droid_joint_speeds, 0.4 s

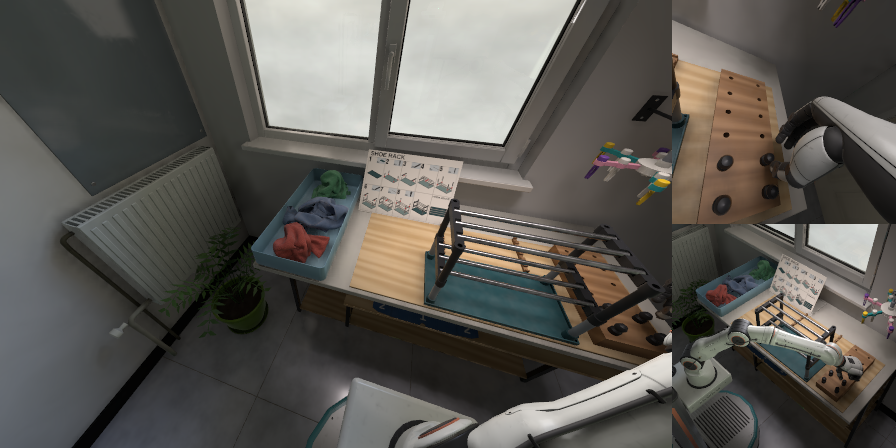R joints 55 44 62 8 48 -46, 576 -608 139, 0 0 -100, 84 -54 0, 35, tips 21 38 177, 33 94 178, 9 94 178, -14 57 94, -31 55 84. Torso joints 458. Base. Camera 21 178 731, 70 22 -68, 29 -96 0

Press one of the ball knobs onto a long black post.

[0.00, 0.03, 0.05, 0.06, -0.09, -0.02, 0.75, 0.000, 0.000, 0.000, 0.000, 0.000, 0.000, 0.000, 0.000, 0.000, 0.000, 0.000, 0.000, 0.000, 0.000, 0.000, 0.000, 0.000, 0.000, 0.000]
